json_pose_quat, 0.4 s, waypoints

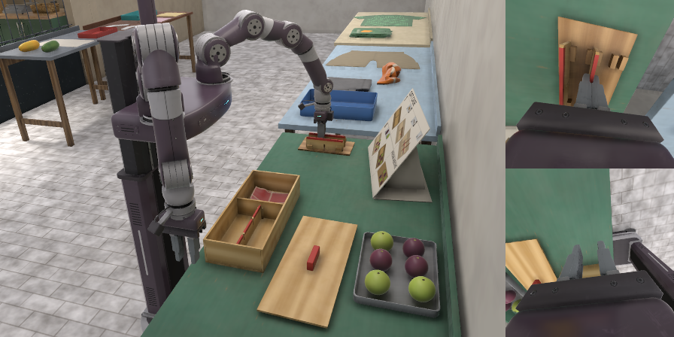R 268 -493 138, 1 -1 -100, -100 -1 -1, 30. L 392 505 48, -1 -1 -100, 3 100 -1, 4. Base. Camera 729 -1245 809, -31 83 -46, 94 33 -4
{"right": {"position": [0.268, -0.493, 0.138], "rotation": [0.000, -0.711, 0.703, -0.006], "gripper": 0.030}, "left": {"position": [0.392, 0.505, 0.048], "rotation": [0.004, -0.013, -1.000, 0.003], "gripper": 0.004}, "base": [0.000, 0.000, 0.000]}

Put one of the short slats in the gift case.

{"left": {"position": [0.391, 0.505, 0.062], "gripper": 0.000}}
